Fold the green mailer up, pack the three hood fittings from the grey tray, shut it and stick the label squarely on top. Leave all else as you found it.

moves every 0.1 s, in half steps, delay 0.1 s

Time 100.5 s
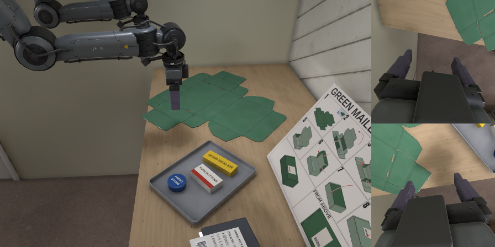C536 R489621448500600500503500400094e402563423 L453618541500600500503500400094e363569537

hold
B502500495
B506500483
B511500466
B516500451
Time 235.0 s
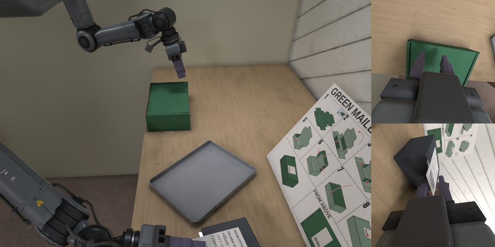C536 R505637322598520499520402505019e389569352 L494621496526596493502492400038e400594533

hold
hold
hold
hold
hold
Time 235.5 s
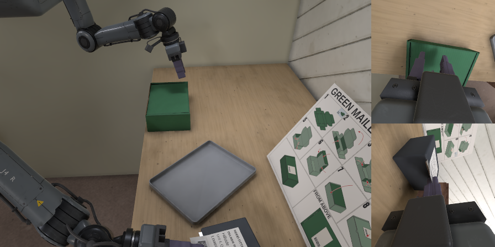C536 R506637322598520499520402505000e389569352 L494621496526596493502492400038e400594533

Re506492491
Re512488487
Re513488488
Re515486491
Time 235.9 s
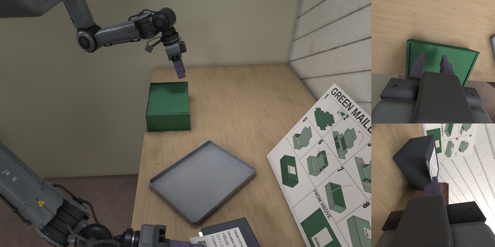C536 R506637322598520499520402505000e390567350 L494621495526596493502492400038e400594533

R500490500
R497476501
R488450502
R478426506
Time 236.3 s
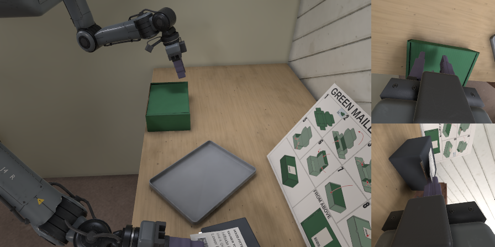C536 R505631323598520499520402505000e388561346 L494621496526596493502492400038e400594533

R472434547500502500500
R470462596500504500500
R470484624501504498500
R474490623501504498500e481502503 L500500504
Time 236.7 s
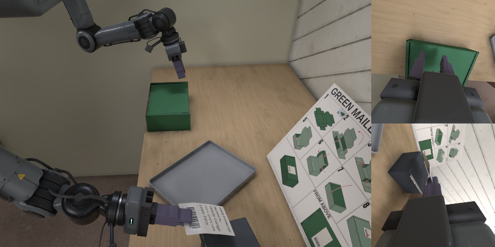C536 R498621340598520496521402504000e380551340 L494621496526596493502492400038e400594533

R476492620500504500500
R478494618500504500500
R477498622501506498500
R476496624501506498500
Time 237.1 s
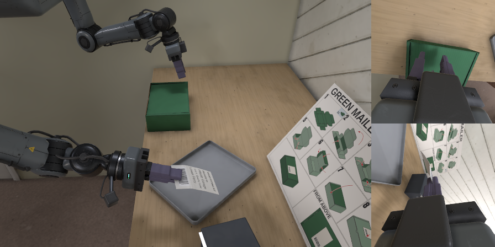C536 R493619367598520492521402503000e376557344 L494621496526596493502492400038e400594533

R477496622500504500500
R479498621500504500500
R477498620500504500500
R476500620501504498500
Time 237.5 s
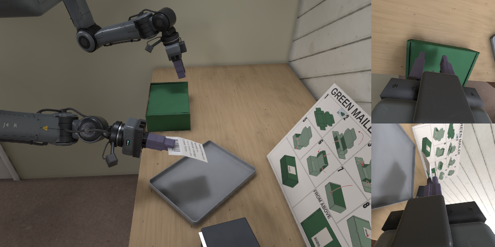C536 R488619394597521489521402503000e371572358 L494621496526596493502492400038e400594533

R474500617501504498500
R474500619500504500500e489558591
R474500619500506500500e492554596
R474502617
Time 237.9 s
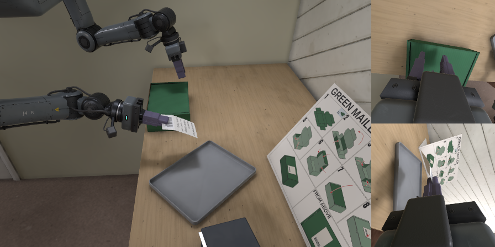C536 R483619421597520485521402502000e368585378 L494621496526596493502492400038e400594533

R472502618500504500500
R472502618500506500500
R473504621500506500500
R474506619500504500500
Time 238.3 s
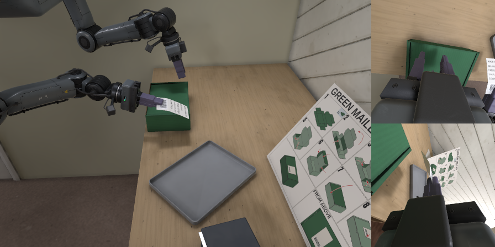C536 R477619447596520481521402501000e366592404 L494621496526596493502492400038e400594533

R474506619500504500500e506506608
R473506614500504500500e516500606
R478504597500504500500e511496591
R484504571
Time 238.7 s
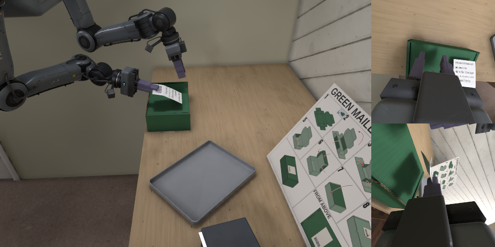C536 R472620472595520478521402500000e368592426 L494621496526596493502492400038e400594533

R491504539500502500500
hold
hold
hold
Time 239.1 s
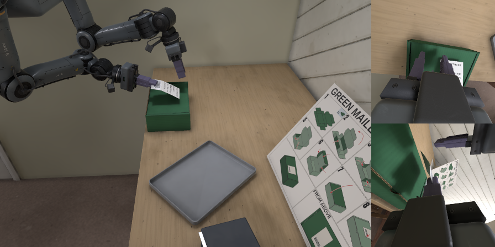C536 R470621477595520477521402500000e368591432 L494621496526596493502492400038e400594533

hold
hold
R500516500 L497502471505498509500
R499532502 L493506441508498518500
R501540498e517502500 L494514424510498523500
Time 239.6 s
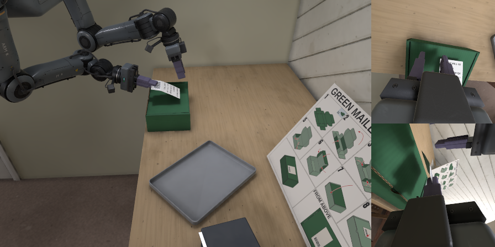C536 R470623478595520477521402500000e369591432 L494621491521598495503495400038e405593532

R498546499500498500500e525506497 L488526424509498525500
R498544499e520504499 L483542450506500517500
R497536501e516502502 L484554481
R497520503e512502503 L487552499
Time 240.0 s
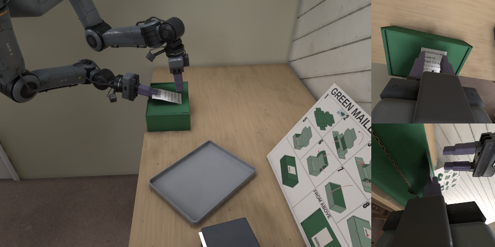C536 R470633477595520478520402501000e374592433 L491629478507600501504501400038e411590525

L495542502
L501534498
R501498498500500500516 L501528498
R497494501 L500516500
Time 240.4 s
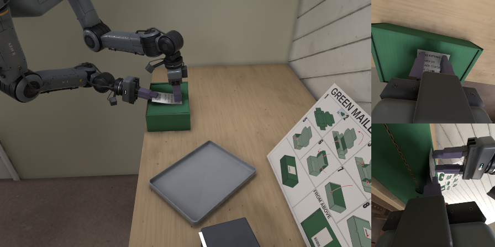C536 R470634477595520478520402500000e374592432 L490637478507600501504501400037e410591526

R491488501500500500518e484498498
R466486499e463494496
R443488496e449490492
R433498495e444486495
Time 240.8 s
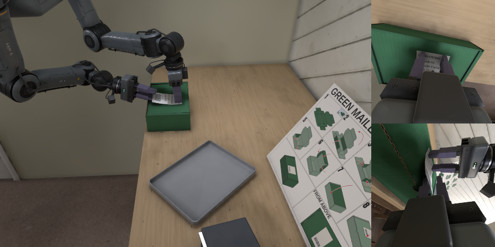C536 R465632477595520478521402500018e367591432 L490637478507600500504500400037e410591525

R438508494500496500500e450488486
R460514492502476501500e457496435
R482516491504456500500e478504377
R493518486506446500500
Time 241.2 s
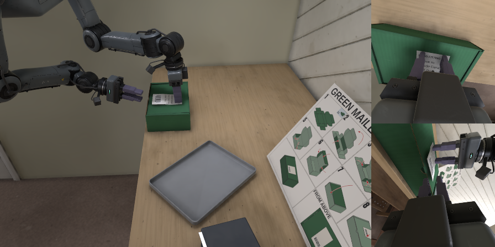C536 R454634476597521490521402502018e358590418 L490637478507600500504500400037e410591525

R497520490506446500500
R505524493504458501500
R512526496502474501500 L496514500
R517520500502488501500 L487514501
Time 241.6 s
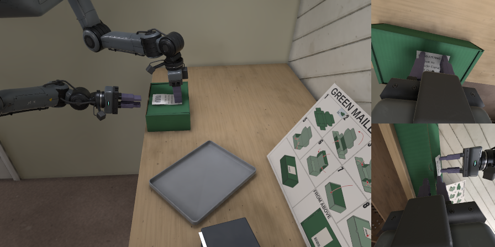C536 R454638474595521522520402505018e363590398 L490637478507600500504500400037e410591525

R520514499500496500500 L474514500
R509510499 L458514498
L444516499
L440516499
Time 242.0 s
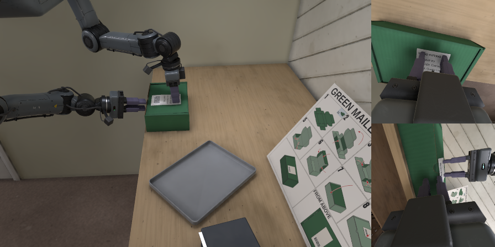C536 R457641475594520527520402506019e366590395 L486637478508600500504500400038e405593529

L436516498
L436516498
L437518496
L441518498
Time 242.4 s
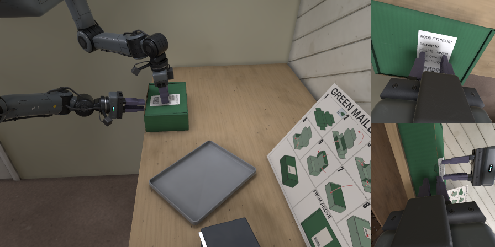C536 R457641474594521527520402506018e366590395 L475638478509600500504500400038e398594533

R503496499500500500508 L444512499500500504500
R482488486 L466486499495502496500
R463478468501500503521 L492458503491504485504
R462466444501502507500 L510448519493522480500
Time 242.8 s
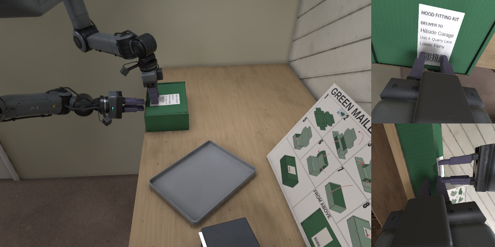C536 R454640472594521527520402506018e363589391 L468635478512599498503497400038e393595539

R480454427503508510529 L512460535499540482508
R493452422505516519500 L510472549500548483500
R499454422507524531508 L508480559501550481511
R499456426509528536500 L511480575501538477500
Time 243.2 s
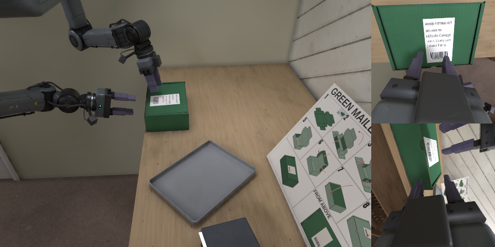C536 R450630456593532520532405500056e357581378 L470627486524596490472497404052e382595542

R501462434509528536503 L514474588500520474505
R503472449507524531500 L518472595496498473500
R502480464504518521500 L518474594492480473500
R500490483502510512500 L515480575493474480500
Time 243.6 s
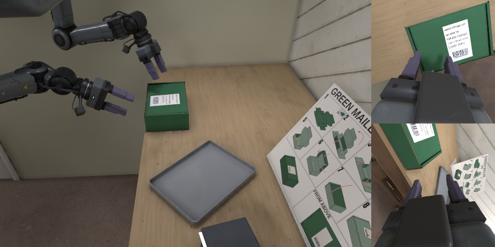C536 R450622443584553506554417486060e353578377 L473621506542590485464501407058e365593542

R500498494 L512488550494476487500e480492544
L508494527497486492500e493494538
L503498510499494497503e497498518
Le500500506
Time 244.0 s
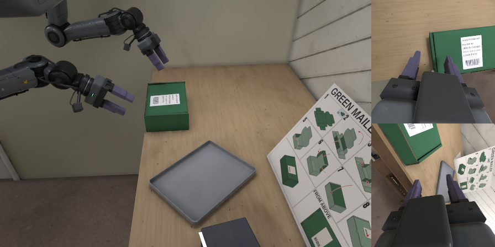C536 R450621442583556504556419484060e352578377 L475619516551585488477501403058e362592547

L499502497500500500500
hold
L500500500
hold
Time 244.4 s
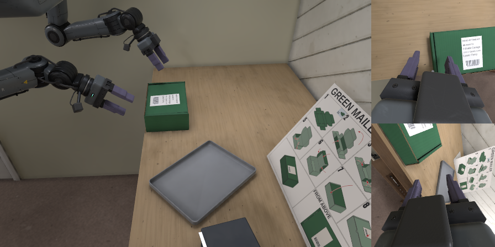C536 R450621442583556503556418484060e352578377 L475619515552585488477501403061e362592548

R500500500
hold
hold
hold
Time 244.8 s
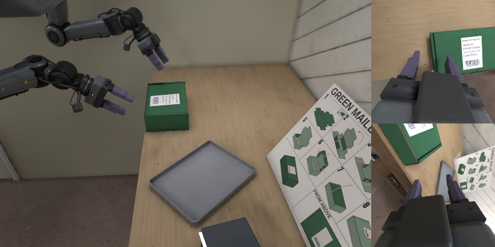C536 R450621442583556503556418484060e352578377 L475619515552585488477501403061e363592548

hold
hold
hold
hold
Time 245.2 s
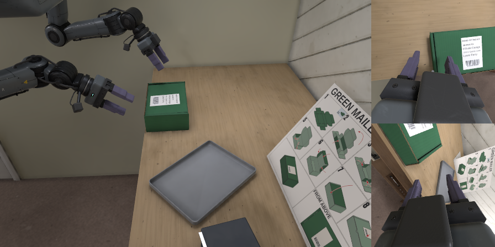C536 R450621442583556503556418484060e352578377 L475619515552585488477501403061e363592548

done
